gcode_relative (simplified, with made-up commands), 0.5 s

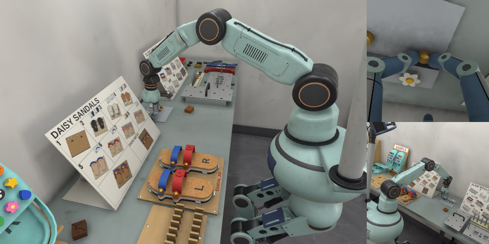R 594 -165 11, 7 2 -100, 25 97 3, 79, tips 0 -22 145, 9 4 146, -96 56 128. Base. Camera 201 724 587, 21 -81 -54, -97 -24 -1

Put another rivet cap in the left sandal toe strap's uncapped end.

G91 G1 X-2.2 Y0.4 Z14.9 A0.0 B0.0 C0.0 S64.9
M100 (thumb) 0.0 3.1 1.0
M100 (index) 3.2 1.8 0.3
